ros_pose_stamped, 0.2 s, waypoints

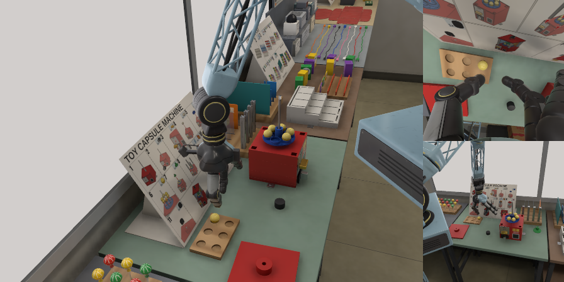R 477 418 88, -2 -2 -100, 83 -56 0, 35, tips 0 -30 176, 30 125 157, 0 28 178, -30 124 157. Camera -342 672 785, 82 -24 -52, -32 -94 -7
pose: {position: {x: 0.4767, y: 0.4176, z: 0.0880}, orientation: {x: 0.884, y: 0.467, z: -0.013, w: 0.006}}
gripper: {position: 0.0353}
thumb: {thumb_x: 0.0000, thumb_y: -0.0303, thumb_z: 0.1757}
index: {index_x: 0.0303, index_y: 0.1248, index_z: 0.1568}
middle: {middle_x: 0.0000, middle_y: 0.0284, middle_z: 0.1783}
ring: {ring_x: -0.0303, ring_y: 0.1245, ring_z: 0.1567}

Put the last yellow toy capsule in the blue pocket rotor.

pose: {position: {x: 0.4579, y: 0.4430, z: 0.0760}, orientation: {x: 0.909, y: 0.416, z: -0.002, w: -0.001}}
gripper: {position: 0.0361}
thumb: {thumb_x: 0.0000, thumb_y: -0.0301, thumb_z: 0.1756}
index: {index_x: 0.0303, index_y: 0.1248, index_z: 0.1567}
middle: {middle_x: 0.0000, middle_y: 0.0282, middle_z: 0.1783}
ring: {ring_x: -0.0303, ring_y: 0.1245, ring_z: 0.1566}
